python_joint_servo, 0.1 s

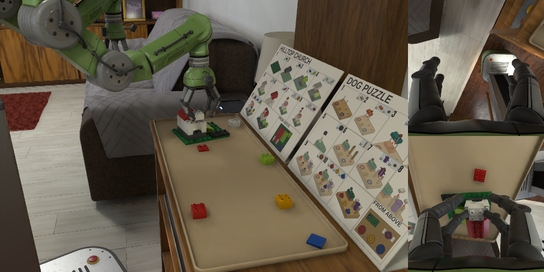R joints -10 -11 45 74 126 138 -33, 468 -134 107, 0 -2 -100, -98 18 -1, 46, tips 18 -31 146, 18 31 147, -18 21 148, -18 -21 148. L joints 21 -35 77 73 65 -154 134, 392 321 189, 0 0 -100, 0 -100 0, 126, tips 18 74 147, 18 -74 147, -18 -74 147, -18 74 147. Torso joints 757. Base. Camera -147 -1058 523, 52 75 -41, 83 -56 0
right.servo_j([-0.173, -0.193, 0.781, 1.298, 2.205, 2.411, -0.567])
right.gripper.move(0.046)
right.move_thumb(0.018, -0.031, 0.146)
right.move_index(0.018, 0.031, 0.147)
right.move_middle(-0.018, 0.021, 0.148)
right.move_ring(-0.018, -0.021, 0.148)
left.servo_j([0.375, -0.611, 1.342, 1.279, 1.136, -2.687, 2.332])
left.gripper.move(0.126)
left.move_thumb(0.018, 0.074, 0.147)
left.move_index(0.018, -0.074, 0.147)
left.move_middle(-0.018, -0.074, 0.147)
left.move_ring(-0.018, 0.074, 0.147)
torso.move(0.757)
base.move(0.000, 0.000, 0.000)

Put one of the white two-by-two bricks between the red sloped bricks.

right.servo_j([-0.190, -0.185, 0.762, 1.297, 2.231, 2.391, -0.565])
right.gripper.move(0.045)
right.move_thumb(0.018, -0.031, 0.147)
right.move_middle(-0.018, 0.009, 0.144)
right.move_ring(-0.018, -0.008, 0.144)
